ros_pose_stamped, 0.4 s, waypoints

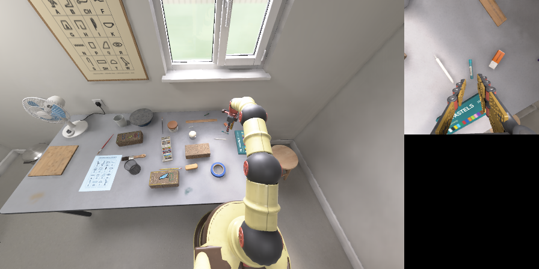R 795 -86 76, 0 1 -100, 82 -57 -1, 30. Base. Head -3 53. Camera 57 186 992, 60 -3 -80, -5 -100 0
pose: {position: {x: 0.7946, y: -0.0862, z: 0.0763}, orientation: {x: -0.887, y: -0.461, z: -0.001, w: 0.007}}
gripper: {position: 0.0301}
base: {forward: 0.0000, left: 0.0000, turn_left: 0.000}
head: {pan: -0.050, tilt: 0.921}

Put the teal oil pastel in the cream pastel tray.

pose: {position: {x: 0.7969, y: -0.0956, z: 0.0744}, orientation: {x: -0.887, y: -0.462, z: -0.002, w: 0.005}}
base: {forward: 0.0002, left: -0.0006, turn_left: 0.000}
